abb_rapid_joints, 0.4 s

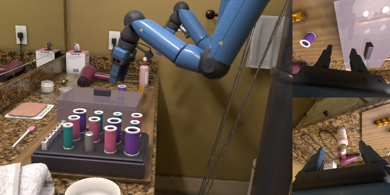R joints 49 -3 133 17 -111 -34, 355 -440 196, 39 -4 -92, 10 99 0, 94. L joints -30 14 101 -3 -100 8, 510 -19 139, 26 -10 -96, 37 93 0, 50. Torso joints 795. Base. Camera 356 1045 399, 4 -96 -29, -100 -6 6
T_ROB_R: MoveAbsJ [48.8,-3.0,132.8,16.6,-111.5,-34.4], vmax, fine, tool0;
T_ROB_R: g_MoveTo 94.0;
T_ROB_L: MoveAbsJ [-29.8,14.4,101.4,-2.6,-99.8,7.6], vmax, fine, tool0;
T_ROB_L: g_MoveTo 49.8;
Set_torso [794.9];
Set_base [0.0,0.0,0.0];

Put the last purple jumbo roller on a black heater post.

T_ROB_L: MoveAbsJ [-38.7,24.1,85.3,-2.1,-96.5,9.4], vmax, fine, tool0;
